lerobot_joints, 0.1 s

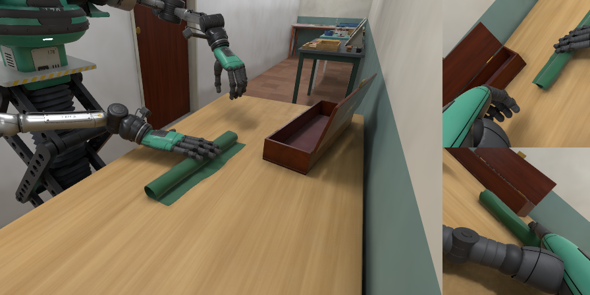R joints 34 25 -70 93 -27 -47 77, 514 18 747, 44 12 -89, 86 25 45, 96, tips 121 0 38, 27 145 95, 4 154 102, -18 145 98, -40 123 84. L joints 49 72 -54 111 67 -50 13, 500 264 891, 0 -1 -100, -90 43 0, 60, tips 15 -9 124, 21 -84 126, 4 -84 125, -13 -85 122, -27 -87 109. Torso joints 267. Base. Camera 864 -473 1134, -40 78 -48, 88 47 2
{"right_j1.pos": 33.9, "right_j2.pos": 25.0, "right_j3.pos": -70.4, "right_j4.pos": 92.8, "right_j5.pos": -27.4, "right_j6.pos": -47.3, "right_j7.pos": 76.9, "right_grip.pos": 100, "right_thumb_x.pos": 121.4, "right_thumb_y.pos": -0.4, "right_thumb_z.pos": 37.7, "right_index_x.pos": 26.6, "right_index_y.pos": 144.8, "right_index_z.pos": 95.0, "right_middle_x.pos": 4.4, "right_middle_y.pos": 153.5, "right_middle_z.pos": 101.9, "right_ring_x.pos": -17.6, "right_ring_y.pos": 144.8, "right_ring_z.pos": 97.5, "right_little_x.pos": -40.4, "right_little_y.pos": 123.4, "right_little_z.pos": 84.4, "left_j1.pos": 48.9, "left_j2.pos": 71.7, "left_j3.pos": -54.1, "left_j4.pos": 111.1, "left_j5.pos": 67.0, "left_j6.pos": -49.6, "left_j7.pos": 13.1, "left_grip.pos": 62, "left_thumb_x.pos": 14.8, "left_thumb_y.pos": -9.3, "left_thumb_z.pos": 124.2, "left_index_x.pos": 20.9, "left_index_y.pos": -84.3, "left_index_z.pos": 125.5, "left_middle_x.pos": 3.8, "left_middle_y.pos": -84.2, "left_middle_z.pos": 124.9, "left_ring_x.pos": -12.9, "left_ring_y.pos": -84.9, "left_ring_z.pos": 122.0, "left_little_x.pos": -27.3, "left_little_y.pos": -86.9, "left_little_z.pos": 109.3, "t1.pos": 267.0, "forward.pos": 0.0, "left.pos": 0.0, "turn_left.pos": 0.0}

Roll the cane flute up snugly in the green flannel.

{"right_j1.pos": 35.4, "right_j2.pos": 23.6, "right_j3.pos": -69.8, "right_j4.pos": 88.9, "right_j5.pos": -26.2, "right_j6.pos": -44.9, "right_j7.pos": 76.5, "right_grip.pos": 100, "right_thumb_x.pos": 121.1, "right_thumb_y.pos": -2.2, "right_thumb_z.pos": 36.6, "right_index_x.pos": 26.9, "right_index_y.pos": 143.3, "right_index_z.pos": 96.4, "right_middle_x.pos": 4.4, "right_middle_y.pos": 152.9, "right_middle_z.pos": 102.3, "right_ring_x.pos": -17.5, "right_ring_y.pos": 144.8, "right_ring_z.pos": 97.5, "right_little_x.pos": -39.9, "right_little_y.pos": 122.5, "right_little_z.pos": 85.0, "left_j1.pos": 48.9, "left_j2.pos": 71.7, "left_j3.pos": -54.1, "left_j4.pos": 111.0, "left_j5.pos": 67.0, "left_j6.pos": -49.6, "left_j7.pos": 13.0, "left_grip.pos": 62, "left_thumb_x.pos": 14.8, "left_thumb_y.pos": -9.4, "left_thumb_z.pos": 124.2, "left_index_x.pos": 20.9, "left_index_y.pos": -84.5, "left_index_z.pos": 125.6, "left_middle_x.pos": 3.8, "left_middle_y.pos": -84.3, "left_middle_z.pos": 124.9, "left_ring_x.pos": -12.9, "left_ring_y.pos": -85.1, "left_ring_z.pos": 122.1, "left_little_x.pos": -27.2, "left_little_y.pos": -86.9, "left_little_z.pos": 109.3, "t1.pos": 266.9, "forward.pos": 0.1, "left.pos": 0.0, "turn_left.pos": 0.0}
